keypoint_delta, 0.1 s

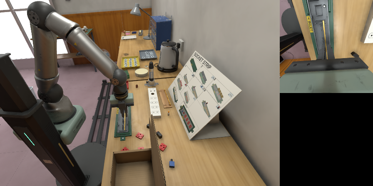R -112 528 548, 0 100 0, 100 0 6, 7. Base. Camera 575, -3 58 81, 100 6 0

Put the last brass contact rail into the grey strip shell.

R529485520490500500510500501 B500500500
